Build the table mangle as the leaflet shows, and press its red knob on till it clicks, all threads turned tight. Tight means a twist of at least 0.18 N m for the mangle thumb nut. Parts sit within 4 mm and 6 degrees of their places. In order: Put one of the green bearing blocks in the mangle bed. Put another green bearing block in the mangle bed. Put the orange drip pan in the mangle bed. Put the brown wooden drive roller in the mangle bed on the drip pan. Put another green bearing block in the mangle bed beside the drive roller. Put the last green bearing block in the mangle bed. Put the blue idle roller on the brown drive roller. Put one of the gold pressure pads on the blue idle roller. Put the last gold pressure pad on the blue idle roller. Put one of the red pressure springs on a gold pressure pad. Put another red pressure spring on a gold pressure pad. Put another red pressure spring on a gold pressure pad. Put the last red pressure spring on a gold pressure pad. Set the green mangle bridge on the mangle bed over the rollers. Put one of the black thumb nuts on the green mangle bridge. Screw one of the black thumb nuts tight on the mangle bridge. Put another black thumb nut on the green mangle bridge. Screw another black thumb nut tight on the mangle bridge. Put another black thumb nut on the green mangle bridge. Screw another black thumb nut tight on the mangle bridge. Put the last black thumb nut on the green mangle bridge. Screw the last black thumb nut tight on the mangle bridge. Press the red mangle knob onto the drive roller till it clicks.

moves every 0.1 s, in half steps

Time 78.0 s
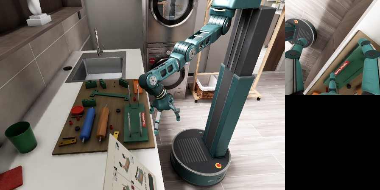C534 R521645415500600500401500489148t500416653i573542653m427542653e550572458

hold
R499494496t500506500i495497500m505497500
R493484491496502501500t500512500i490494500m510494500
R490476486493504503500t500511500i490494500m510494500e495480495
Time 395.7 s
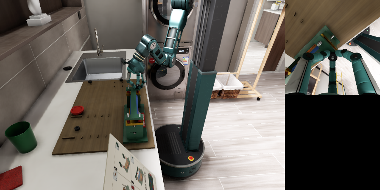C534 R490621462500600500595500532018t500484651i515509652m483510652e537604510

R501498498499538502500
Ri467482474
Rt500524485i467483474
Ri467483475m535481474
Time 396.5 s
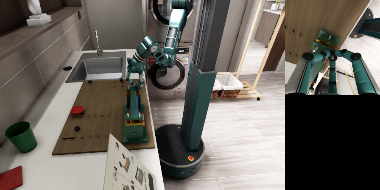C534 R490621462500600499600500496018t500484651i515508652m483510652e537602506

R499498497500556500500i467483475m535481474
R500498496500536500500i467483475m535481474
Ri467484475m535481474
R499498495500504500500i467484475m535481474
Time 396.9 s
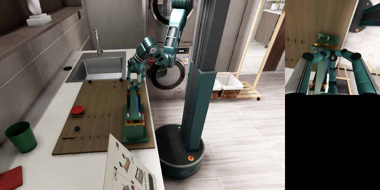C534 R490621462500600499597500476018t500484651i515508652m483510652e536601504

Rt500524486i467484475m535481474
Rt500518490i474487483m528485482
Rt500506497i490495495m510494495
Rt500499500i501500500m500500501
Rt500499500m499500500
Rt500499500i501500500m499501500
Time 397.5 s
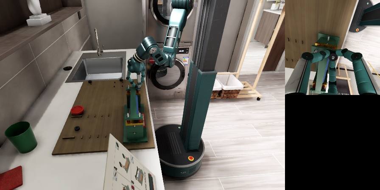C534 R490621462500600499597500475023t500482651i518510653m481511653e536601503

R501500498t500498500i500500499m499501499
Rt500496500i501501499m497502499
Rm498501500
Rt500499500
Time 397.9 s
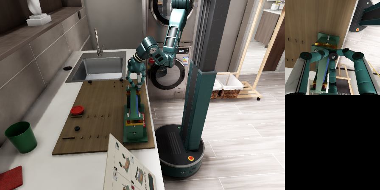C534 R490621461500600499597500475028t500479651i519511652m479512652e536601503

hold
R500500500500494500500
R500500500500468500500
R499500502502440501500
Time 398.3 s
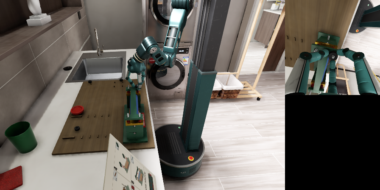C534 R490621461500600500599500484029t500479651i520511652m479512653e537601504

R499500502502424501500t500499500
R501500503500420500500t500498500i501501500
R500500500498422499500t500497501
R500500500499428502500
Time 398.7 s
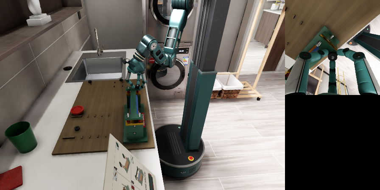C534 R490621461500600500592500540030t500477652i520512652m479512653e537604510

R500500500499454502500t500498501
R500500500i501501501
hold
R500498500500500500500
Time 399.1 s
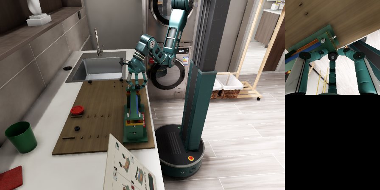C534 R490621461499600500582501558033t500476653i522513653m479512653e537604512

R500500500
Rt500503500i497498500m503498500
Rt500505500i495497500m505497500
Rt500505500i495497500m505497500
Rt500505500i495497500m505497500
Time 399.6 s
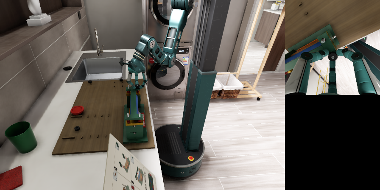C534 R490621461499600500582501558024t500480653i518510653m482511653e537604512

Rt500505500i499499499m501500499
Rt500501499i497498498m504498498
Rt500511494i484491491m517490490
Rt500521488i472484482m530483481
Rt500527483i465480473m537479471
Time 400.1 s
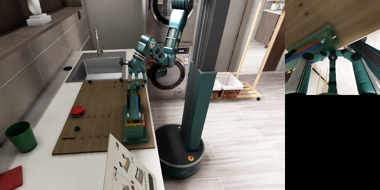C534 R490621461499600500582501558020t500484652i516509652m482511653e537604512

Rt500526484i466481474
Rm538478471
Rt500525485m537479472
R500498500502504501500i467482475
